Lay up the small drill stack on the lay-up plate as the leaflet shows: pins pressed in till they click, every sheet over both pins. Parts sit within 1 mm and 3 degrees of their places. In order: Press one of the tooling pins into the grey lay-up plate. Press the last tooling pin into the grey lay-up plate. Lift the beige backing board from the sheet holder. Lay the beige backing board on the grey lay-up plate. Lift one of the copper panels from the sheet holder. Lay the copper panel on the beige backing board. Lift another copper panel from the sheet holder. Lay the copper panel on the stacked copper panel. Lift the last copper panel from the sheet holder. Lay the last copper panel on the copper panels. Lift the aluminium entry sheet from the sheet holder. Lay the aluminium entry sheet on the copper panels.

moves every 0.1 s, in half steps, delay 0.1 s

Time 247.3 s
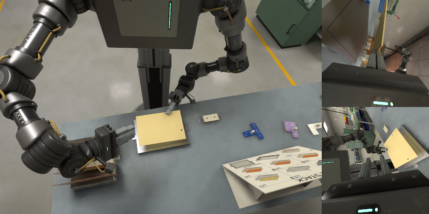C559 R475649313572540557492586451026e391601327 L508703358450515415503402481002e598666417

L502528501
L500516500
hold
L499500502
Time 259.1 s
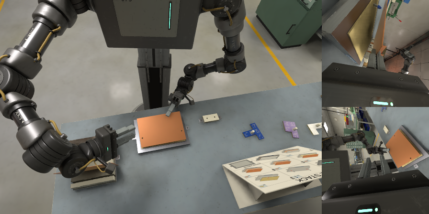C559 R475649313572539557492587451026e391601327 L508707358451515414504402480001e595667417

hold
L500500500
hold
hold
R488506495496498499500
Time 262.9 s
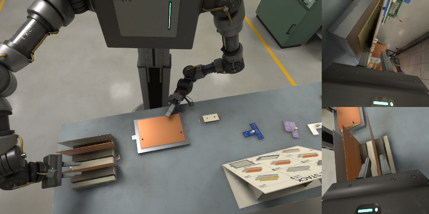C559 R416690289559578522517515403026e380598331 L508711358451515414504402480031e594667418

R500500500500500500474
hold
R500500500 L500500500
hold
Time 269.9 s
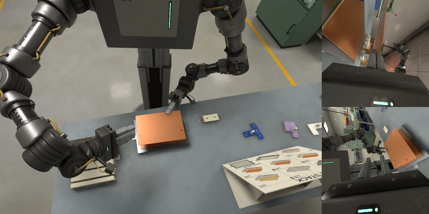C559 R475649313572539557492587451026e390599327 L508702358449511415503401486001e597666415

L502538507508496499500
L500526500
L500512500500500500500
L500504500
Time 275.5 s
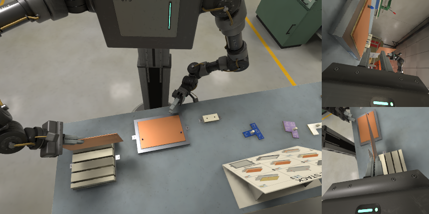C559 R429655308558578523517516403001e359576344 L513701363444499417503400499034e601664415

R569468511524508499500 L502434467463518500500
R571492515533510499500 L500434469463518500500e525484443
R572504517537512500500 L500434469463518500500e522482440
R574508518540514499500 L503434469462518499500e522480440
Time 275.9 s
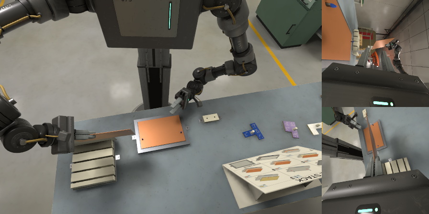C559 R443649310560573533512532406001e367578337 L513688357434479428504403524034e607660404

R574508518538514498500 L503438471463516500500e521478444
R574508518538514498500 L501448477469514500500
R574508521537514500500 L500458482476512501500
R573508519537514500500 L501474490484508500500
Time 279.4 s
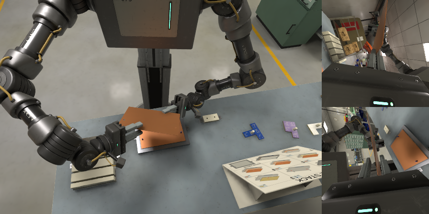C559 R479652316572539557492587451026e390601327 L502669342426462445508413549001e606658387

R473484477 L506534515520490501500e491514529
R483490489 L506548524530486502500e486518541
L508552528533484502500
R498498499 L508558531536484501500
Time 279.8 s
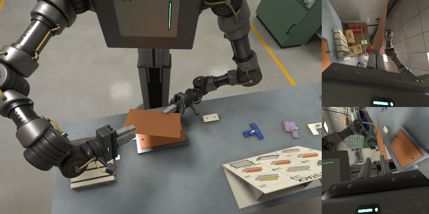C559 R475649313572539557492587451026e389597326 L504677346431473432505406533001e604661394

R500500500 L508560531537484500500
L510560529537482500500
L508560531536482501500
L510562532536482501500
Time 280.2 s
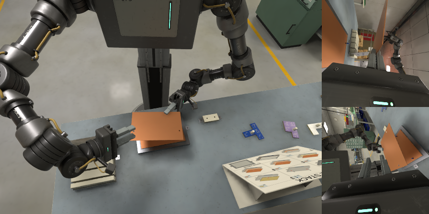C559 R475649313572539557492587451026e390597326 L506690352440492420503400508001e601664406

L508562533536484501500e482512543
L510558529531486500500e483510533
L506554524526488501500
L506546515518492500500
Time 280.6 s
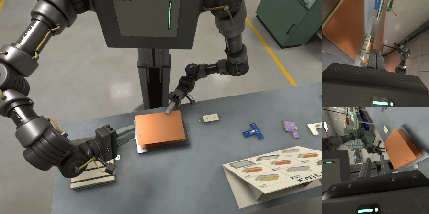C559 R475649313572539557492586451026e390597326 L507702358449511415503401485001e597666414

L502536507
L502524501
L500514500
L500506500500498500500
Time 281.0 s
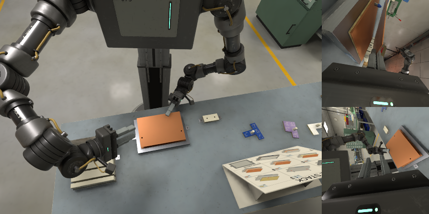C559 R475649313572540557492586450026e390597326 L508708359450514414503402482001e595667416

hold
hold
hold
R487504502494498500500
R472512502489496501500e481482504 L500500500
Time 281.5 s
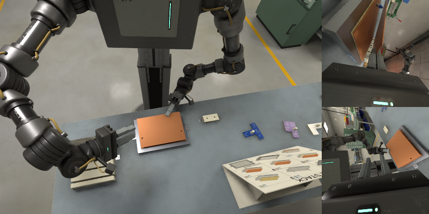C559 R475649313572540557492586450026e389597326 L508708359451515414503402481001e595667416

R444522505479492500500
R423530508472488500500 L497502500
R407536508464486499500 L497506500
R403538510463486500500 L499508502
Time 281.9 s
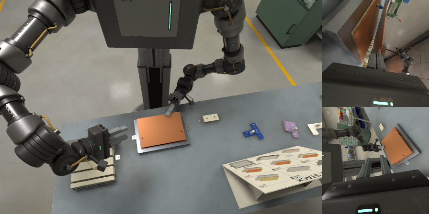C559 R463654314569548554495577437026e381592330 L507708359451515414503402481001e594667416

R401538508460486501500 L500510500
R401538508460486501500 L500508500
R403538507463486500500 L500506500
R403538507463486500500e445476537
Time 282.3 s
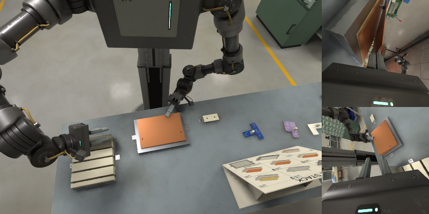C559 R443662316564562545503557418026e368587337 L507710359451515414503402481001e593668416

R403536507462484502500
R403536507462486502500 L500500500
R405536507463486500500
R411534506466488500500
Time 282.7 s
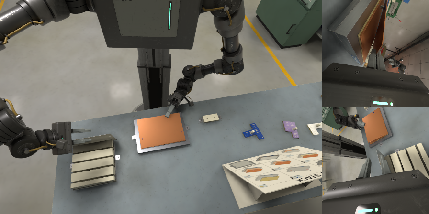C559 R424669317560572534511534407026e357584346 L508711359451515414503402481001e593668416

R432526503473490501500
R456516502482494500500
R480508499492496501500
hold
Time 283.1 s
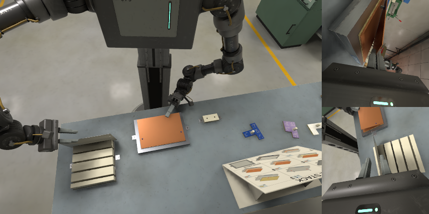C559 R411674318559577525517518403026e352584352 L507711359451515414503402481001e593668416

R500500500
R502500501500500500500
hold
R500504503 L500500500499500502529
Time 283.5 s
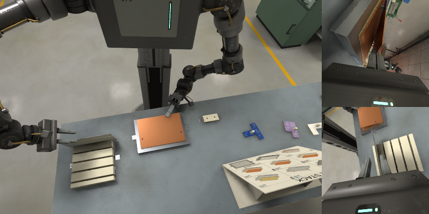C559 R411674318558578525518518403026e352584352 L507711359451515414503402481001e593668416

R500512503
R499526504
R499542507
R497550510
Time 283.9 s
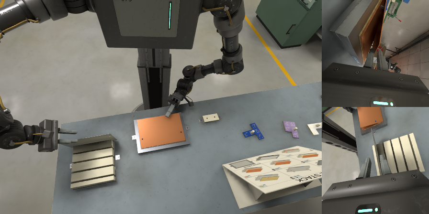C559 R411678318558577525518518403026e352587351 L508711359451514414504402482025e593668416

R497550510e507524495
R498546509e508520494
R499538507
R499524504
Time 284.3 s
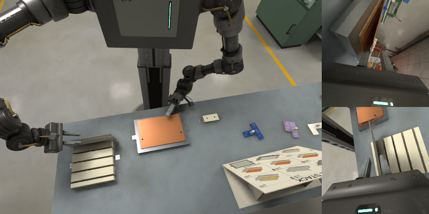C559 R410688320558577525518518403026e354592350 L507711359451514414504402482030e593668416

R499512502 L500498500
R500504500
hold
R500498500499500502474
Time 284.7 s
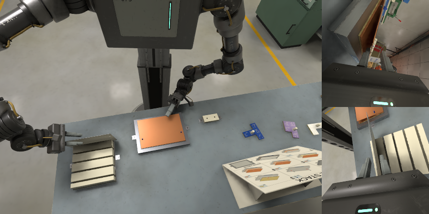C559 R410690321558577525518518403026e354593350 L507710359451514414504402482030e593668416

L500500500
hold
R500500500
hold
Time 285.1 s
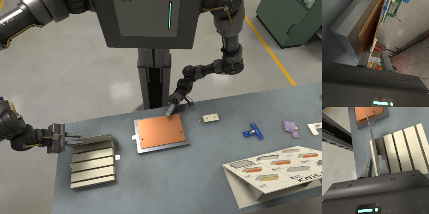C559 R410690321558578525518517403005e354592350 L507711359451514414504402482030e593668416

hold
R502500501501500498500
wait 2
R500490500 L503500505
R501476498 L507500511
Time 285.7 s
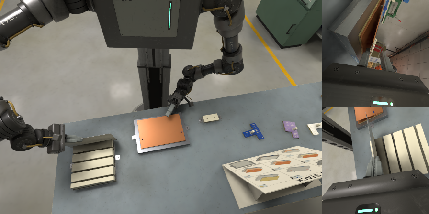C559 R410690320558578524518517403000e354592350 L507711359451514414504402482030e593668417

R507452495 L512500523
R519432493 L517498533
R535414490 L520496535498500499500
R549404492 L521490528494502500500e515492507
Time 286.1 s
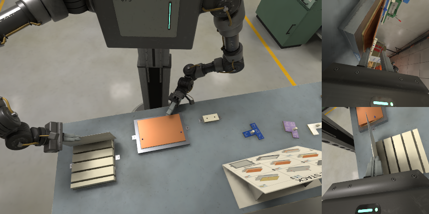C559 R412680319558578524518517403000e352586351 L510710364451514414504402482030e595666420

R558400494500500500500 L515474510484506500500
R560400493e507452495 L511458491476512501504
R563404493501500498500e515450489 L504444477469516500500
R565416495506502500500e517460483 L503438469466516500500
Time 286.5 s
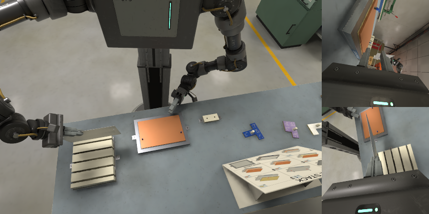C559 R424660318558578524517517403000e353576350 L513704365446504416503400493030e600664416

R569442498516506500500e530478470 L502436467463516500500
R572466501524508499500e541502461 L502434467463518500500
R577490502533510499500e551516452 L503434469462518499500
R578504503537514500500 L502436467462518499500
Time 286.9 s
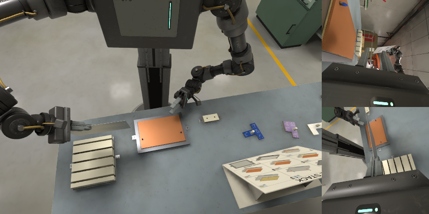C559 R438649318559575531513528405000e361575343 L513691358437484424503402518034e605662406

R578508503537514500500 L502436470463518500500
R577508505538514498500 L502436470465518502500
R577508505538514498500 L502446476469516500500
R577508505537514500500 L500458482474512499500
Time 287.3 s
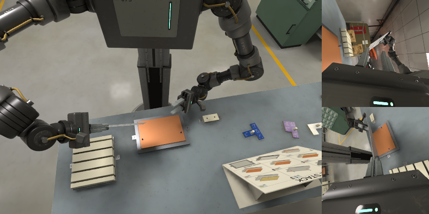C559 R454651318563565544505553415000e371583334 L513678352428466439507409542034e610657396

R577508505537514500500 L501474490484506500500
R577506505538514501500 L500488494
R578506503538514501500 L495494496
R577506502537514500500 L490494494
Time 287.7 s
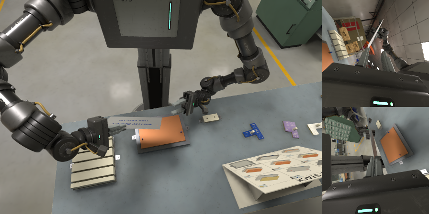C559 R470652319567552553497574432000e383593329 L513674350426461445508414550034e611656393

R566506503533512499500 L477488483e488502477
R551504501524510499500 L467482474
R531502500516506500500 L458478469
L456478471
